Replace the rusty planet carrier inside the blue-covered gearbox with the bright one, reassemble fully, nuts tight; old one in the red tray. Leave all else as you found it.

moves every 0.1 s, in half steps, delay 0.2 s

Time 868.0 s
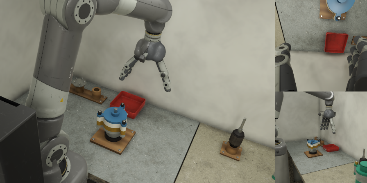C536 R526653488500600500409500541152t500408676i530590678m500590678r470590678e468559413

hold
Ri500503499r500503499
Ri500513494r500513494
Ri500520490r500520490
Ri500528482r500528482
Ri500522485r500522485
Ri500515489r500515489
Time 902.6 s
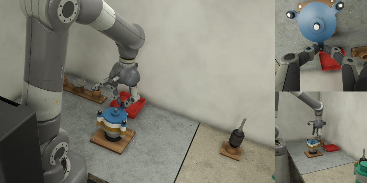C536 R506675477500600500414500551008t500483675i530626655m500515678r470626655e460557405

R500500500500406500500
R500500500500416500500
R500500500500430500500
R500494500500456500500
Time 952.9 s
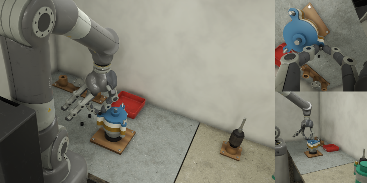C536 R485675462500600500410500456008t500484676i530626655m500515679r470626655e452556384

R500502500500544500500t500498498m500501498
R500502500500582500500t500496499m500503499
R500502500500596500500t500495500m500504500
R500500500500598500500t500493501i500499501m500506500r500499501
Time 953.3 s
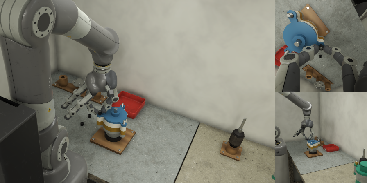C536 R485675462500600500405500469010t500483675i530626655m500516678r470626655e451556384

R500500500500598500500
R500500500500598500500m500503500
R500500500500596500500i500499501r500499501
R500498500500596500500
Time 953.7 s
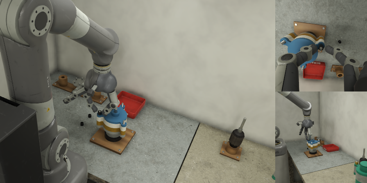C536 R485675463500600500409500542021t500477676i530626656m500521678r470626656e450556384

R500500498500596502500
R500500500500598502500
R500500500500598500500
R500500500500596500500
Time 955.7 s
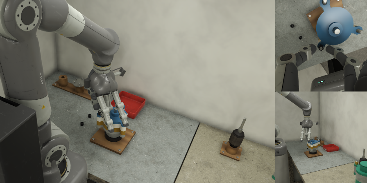C536 R485675462500600500552500415024t500475676i530625657m500522678r470625657e444556388

R500500500500564500500
R500500500500524500500
R500500500500504500500
hold
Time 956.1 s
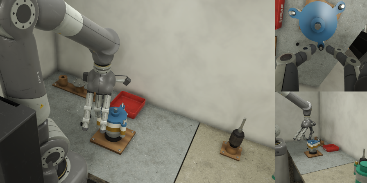C536 R485675462500600500491500400024t500475676i530625657m500522678r470625657e442556389

hold
Rt500506500i500501499m500494500r500501499
Rt500510500m500490500
hold
Ri500501499
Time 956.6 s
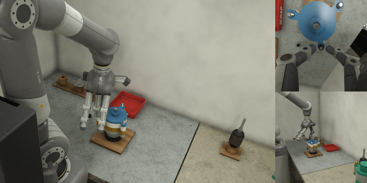C536 R485675462500600500489500401022t500476676i530625657m500522678r470625657e442556389

Rt500504500m500495500
Rt500505499m500492499
Rt500507499m500490498
Rt500509497m500487496
Rt500510496m500486494
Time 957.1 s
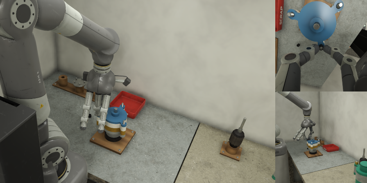C536 R485675462500600500489500401008t500484677i530626655m500515680r470626656e442556389

Rt500511495m500485493
Rt500512495
hold
R500502498500496500500
R500502498500480500500
R500502498500458500500
R500502498500432500500t500501499m500496498
R500502498500410500500m500495498
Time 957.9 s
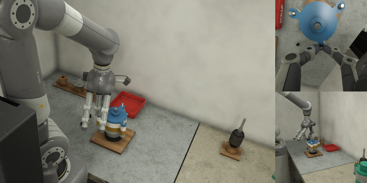C536 R485675463500600500495500400006t500485676i530626655m500515679r470626656e442556389

R500502498500402500500t500502498m500493497
R500502500500402500500t500505497m500491496
R500502500500404500500t500507497m500489496
R500502500500404500500t500509497m500488495
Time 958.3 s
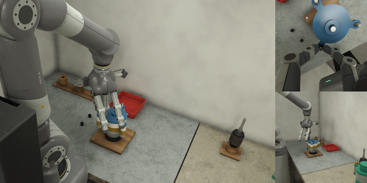C536 R485675462500600500555500416008t500483676i530626655m500515679r470626656e443556388

R500500500500404500500
R500500500500404500500
R500502500500402500500t500502500m500498500
R500502500500402500500t500503500m500496499
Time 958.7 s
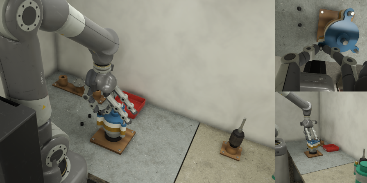C536 R485675462500600500597500475007t500484676i530626655m500514678r470626656e445556387

R500502500500404500500t500505500m500494499
R502502500500404500500t500507500m500491498
R502502500500404500500t500508499m500489497
R500502500500404500500t500509497m500487496
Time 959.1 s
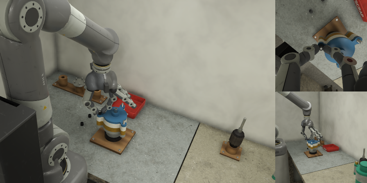C536 R485675462500600500588500547008t500484677i530626655m500515679r470626656e446556386

R500504500500402500500
R500504502500404500500
R500504502500404500500
R500504502500404500500
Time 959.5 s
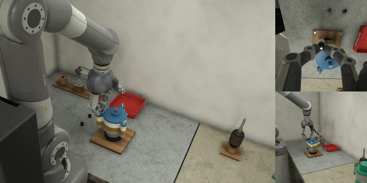C536 R485675462500600500532500595007t500485677i530626655m500515680r470626656e447556385

R500504500500404500500
R500504500500404500500
R500504500500404500500
R500504500498402500500t500502498m500496497
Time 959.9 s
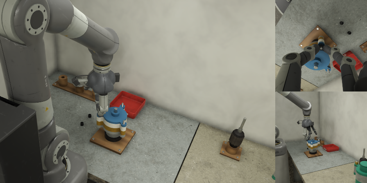C536 R485675462500600500460500592007t500484677i530626655m500515680r470626656e449556385

R500504500498404500500t500502497m500494496
R498504500500404502500t500503495m500493495
R500502500500404500500t500505495m500490494
R500502500500406500500t500507496m500488495
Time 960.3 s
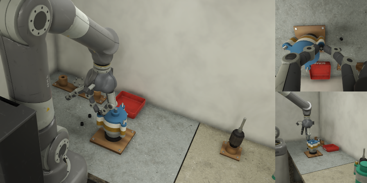C536 R485675462500600500408500540008t500484676i530626655m500515679r470626656e450556384

R500500500500418500500t500509498m500486496
R500498500500434500500
R500500500500462500500t500503503m500497502
Rt500505503m500495501
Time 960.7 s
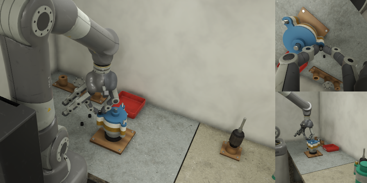C536 R485675462500600500404500472007t500483674i530626655m500514677r470626656e451556384

Rt500506502m500494500
Rt500508501m500491498
Rt500507499m500492498
Rt500502499m500497499
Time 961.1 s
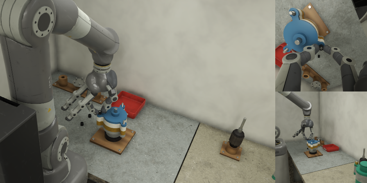C536 R485675463500600500410500456008t500483679i530626655m500515680r470626656e452556384

R498504498500508500500t500498499m500500499
R498504498500542500500t500497498m500502499
R498504500500580500500t500496499m500503500
R500504500500596502500t500495499m500505500
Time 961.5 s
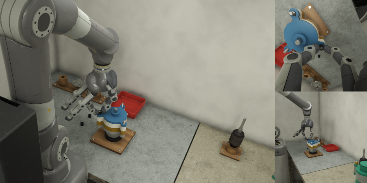C536 R485675463500600500409500458009t500483679i530626655m500516681r470626656e452556384

R500502498500598502500t500489498i500499501m500508499
R500502498500600500500t500490498m500506498r500499501
R500500500500598500500t500492497m500503498
R500500500500596500500t500498499i500499501m500500499
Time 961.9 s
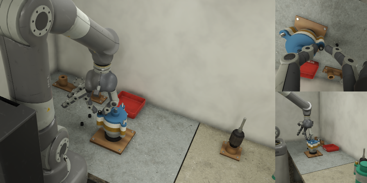C536 R485675462500600500403500523019t500479677i530626655m500521680r470626656e450556384

R500500500500596500500t500502500
R500500500500596500500t500503501m500499500
R500500500500598500500
R500500500500598500500t500502500
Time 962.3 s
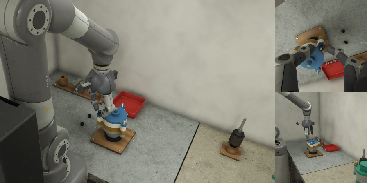C536 R485675462500600500444500583028t500472676i530625656m500524678r470625657e449556385

R500500500500596500500
R500500500500596500500
R500500500500596500500
R500500500500596500500
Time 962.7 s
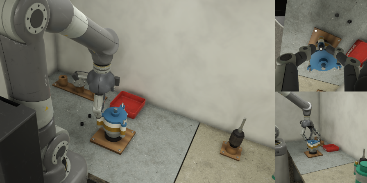C536 R485675462500600500516500599025t500475676i530625657m500523678r470625657e448556386

R500500500502596500500
R500500500502596500500
R500500500500596500500
R500500500500596500500
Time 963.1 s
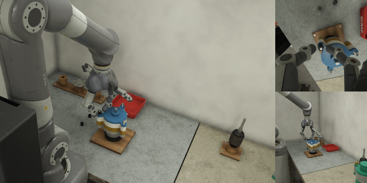C536 R485675462500600500579500562025t500475676i530625657m500523678r470625657e447556386

R500500500500596500500
R500498498500598500500
R500500500500598500500
R500500500500596500500
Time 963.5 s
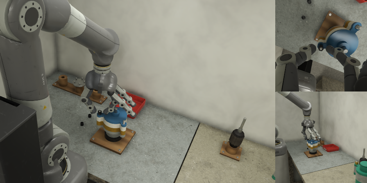C536 R485675462500600500600500493025t500475676i530625657m500523678r470625657e445556387

R500500500500596500500
R500500500500596500500
R500500500500596500500
R500500500500596500500
